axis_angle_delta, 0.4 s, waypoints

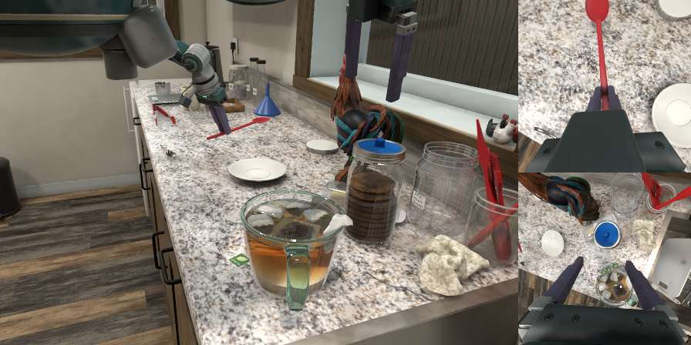R 447 -193 299, 19 26 -95, 17 -96 -23, 80. L 365 359 75, 37 23 -90, 52 -85 0, 12. Camera 96 -673 390, 32 86 -39, 94 -34 1

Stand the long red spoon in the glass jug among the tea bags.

right position: 0.0 0.0 0.0
left position: -2.7 -12.1 9.6; rotation: -0.90 0.40 0.16 13.4; gripper: 0.0
